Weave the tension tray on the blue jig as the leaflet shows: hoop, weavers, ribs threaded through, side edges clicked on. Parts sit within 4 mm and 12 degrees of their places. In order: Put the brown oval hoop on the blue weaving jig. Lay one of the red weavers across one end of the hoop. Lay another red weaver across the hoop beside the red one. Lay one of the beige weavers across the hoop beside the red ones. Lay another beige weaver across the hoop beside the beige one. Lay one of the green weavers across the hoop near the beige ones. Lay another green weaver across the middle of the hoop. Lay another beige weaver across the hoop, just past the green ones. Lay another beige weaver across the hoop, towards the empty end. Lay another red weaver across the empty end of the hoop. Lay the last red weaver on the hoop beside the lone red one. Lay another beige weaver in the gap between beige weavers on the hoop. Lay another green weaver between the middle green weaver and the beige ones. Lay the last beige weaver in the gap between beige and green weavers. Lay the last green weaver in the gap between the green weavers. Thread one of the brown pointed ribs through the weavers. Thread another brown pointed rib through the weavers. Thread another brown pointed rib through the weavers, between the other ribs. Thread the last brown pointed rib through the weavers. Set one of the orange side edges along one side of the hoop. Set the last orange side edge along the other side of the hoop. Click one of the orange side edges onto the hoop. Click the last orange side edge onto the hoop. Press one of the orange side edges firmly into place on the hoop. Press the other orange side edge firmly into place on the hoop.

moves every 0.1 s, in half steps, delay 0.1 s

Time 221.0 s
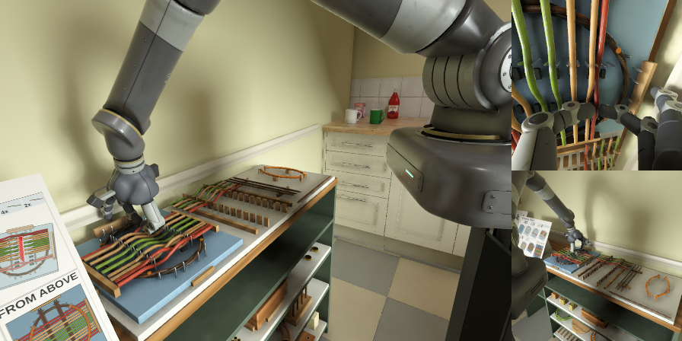C518 R427583405487596527418475552004t500485658i530599674m500513660r470600674e504453355

R500494500i500513492r500515489
R500482500i500509494r500511491
R501468502i500508494
R506456508i500507494r500505496
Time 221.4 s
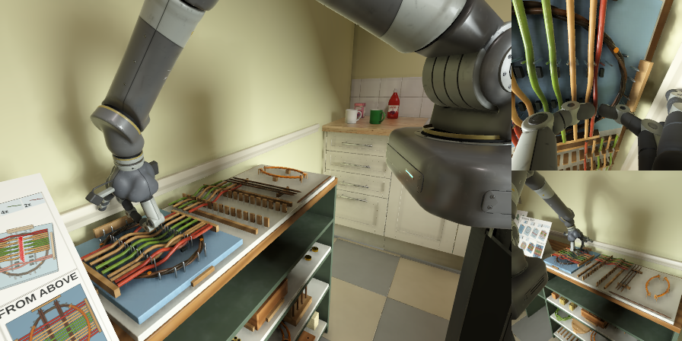C518 R427580405487596527418475552005t500485658i530618662m500513660r470621660e504451354

R515454521498500501500
R531470539
R542486559498500501500
R548494567
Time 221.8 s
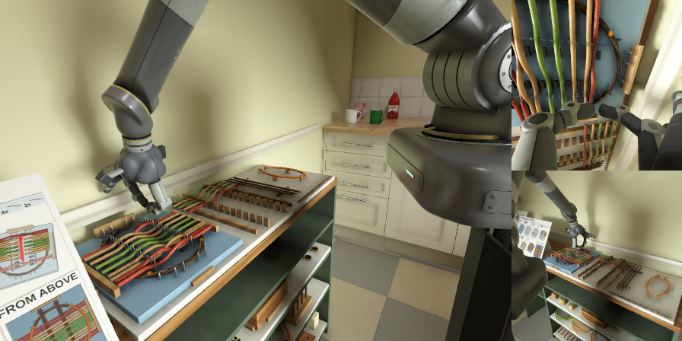C518 R432572411487596526419474552005t500485658i530624657m500513660r470625657e508444357

R551498571496500501500
R558500577
R561500584496500501500
R561500585
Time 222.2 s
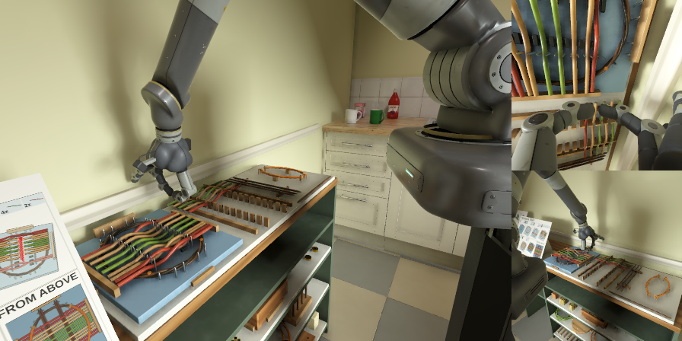C518 R442572425486596524419475552005t500485658i530624657m500513660r470625657e512438369

R562498586498500501500
R563498585497502502500
R563500585
R562500586496500501500
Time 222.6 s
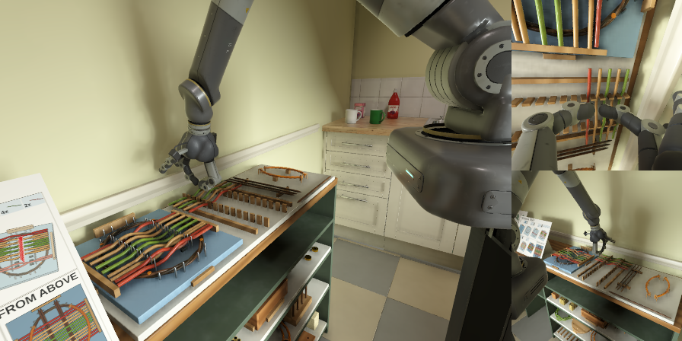C518 R457572447485596522419475553005t500485658i530624657m500513660r470625657e518434385

R558508577496500501500
R548526564
R533542546498500501500
R515554521
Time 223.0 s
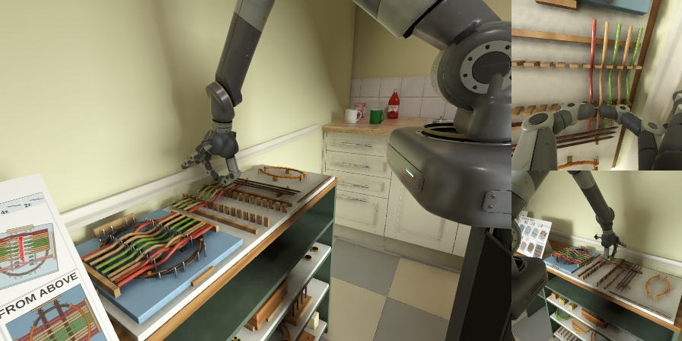C518 R469576462484597520419476554005t500485658i530624657m500513660r470625657e524433400

R505554507
R499542498
R499526498
R500512500
